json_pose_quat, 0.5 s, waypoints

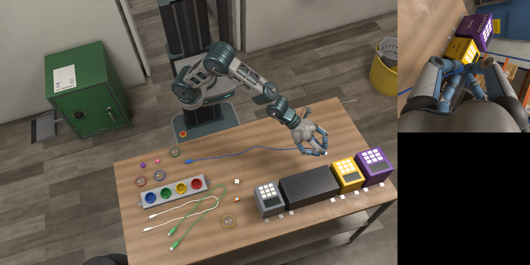R 619 354 939, 56 54 -63, 81 -19 55, 17, tips 0 -22 157, 14 0 153, 0 14 153, -22 0 156. Base. Camera 1169 -155 2186, -53 4 -84, 26 96 -12
{"arm": {"position": [0.619, 0.354, 0.939], "rotation": [0.006, 0.641, 0.636, 0.429], "gripper": 0.017, "thumb": [0.000, -0.022, 0.157], "index": [0.014, 0.000, 0.153], "middle": [0.000, 0.014, 0.153], "ring": [-0.022, 0.000, 0.156]}, "base": [0.000, 0.000, 0.000]}

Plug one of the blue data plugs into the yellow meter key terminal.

{"arm": {"position": [0.642, 0.365, 0.939], "rotation": [0.001, 0.634, 0.643, 0.430], "gripper": 0.018, "thumb": [0.000, -0.020, 0.156], "index": [0.019, 0.000, 0.155], "middle": [0.000, 0.019, 0.155], "ring": [-0.019, 0.000, 0.155]}}
